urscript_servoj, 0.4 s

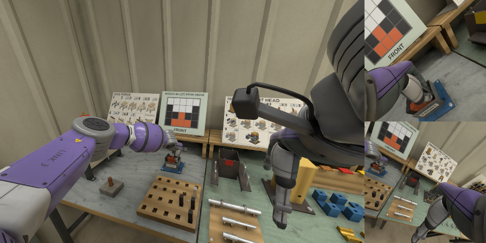R joints 151 29 -82 126 -93 97 -84, 409 -18 1103, 0 0 -100, 100 0 0, 96, tips 15 -12 123, 21 106 124, 4 106 125, -13 107 122. L joints -54 136 58 67 65 -37 55, 697 364 834, 6 10 -99, -98 -21 -8, 9, tips 17 -29 124, 15 -65 126, 6 -42 72, -10 -41 65. Torso joints 363. Base. Camera 187 45 1283, 82 46 -34, 49 -87 0
servoj([2.6275, 0.5092, -1.4311, 2.1940, -1.6219, 1.6996, -1.4676]) # right
rq_move(0) # right
set_thumb([0.015, -0.012, 0.123]) # right
set_index([0.021, 0.106, 0.124]) # right
set_middle([0.004, 0.106, 0.125]) # right
set_ring([-0.013, 0.107, 0.122]) # right
servoj([-0.9341, 2.3706, 1.0063, 1.1630, 1.1427, -0.6468, 0.9603]) # left
rq_move(231) # left
set_thumb([0.017, -0.029, 0.124]) # left
set_index([0.015, -0.065, 0.126]) # left
set_middle([0.006, -0.042, 0.072]) # left
set_ring([-0.010, -0.041, 0.065]) # left
set_torso([0.363])
set_base([0.000, 0.000, 0.0000])

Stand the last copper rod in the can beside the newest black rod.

servoj([-0.9300, 2.3777, 1.0067, 1.1660, 1.1401, -0.6559, 0.9683]) # left
set_thumb([0.014, -0.029, 0.124]) # left
set_index([0.015, -0.064, 0.125]) # left
set_middle([0.006, -0.042, 0.073]) # left
set_base([0.000, 0.000, 0.0001])
